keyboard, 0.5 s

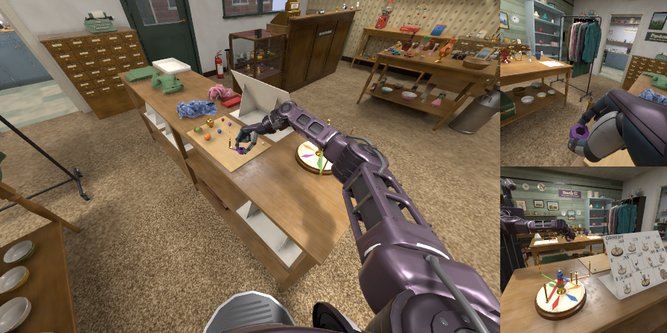R -30 401 458, -40 82 -42, -86 -17 48, 10, tips 14 23 104, 15 54 106, 6 38 52, -9 36 47, -18 35 43. Base. Head -10 47. Camera 589, 0 73 68, 100 0 0

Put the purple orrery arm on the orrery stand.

> x10 B -122 -82 6.1
